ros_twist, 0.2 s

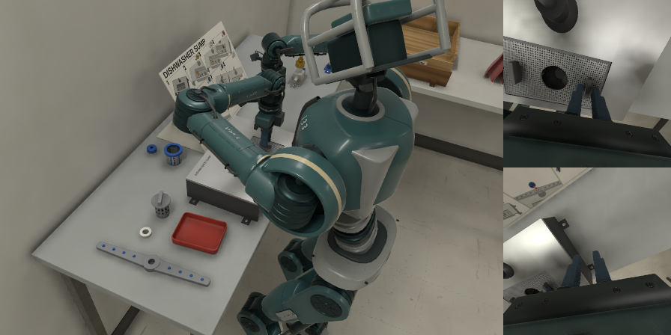R 397 -277 131, -1 0 -100, -9 -100 0, 23. L 315 -134 105, 0 0 -100, 17 -98 0, 17. Base. Camera -138 725 913, 36 -62 -69, -84 -55 6

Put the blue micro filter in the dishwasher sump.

right_twist: {linear: {x: 0.001, y: 0.005, z: 0.000}, angular: {x: 0.00, y: 0.00, z: -0.02}}
right_gripper: {position: 0.023}
left_twist: {linear: {x: 0.041, y: 0.158, z: 0.111}, angular: {x: 0.00, y: 0.00, z: 0.00}}
left_gripper: {position: 0.017}
cmd_vel: {linear: {x: 0.000, y: 0.000}, angular: {z: 0.00}}
